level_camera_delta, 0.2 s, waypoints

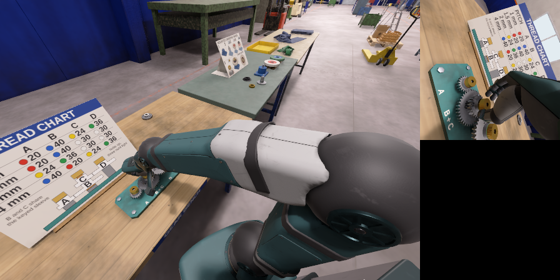R -241 482 319, 3 95 32, -99 -2 16, 33, tips 15 23 125, 21 71 126, 4 71 125. Base. Camera 1446, 0 70 72, 100 0 0

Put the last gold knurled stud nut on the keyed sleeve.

R503501503510488496501t499499500i500500500m500500500 B500500500
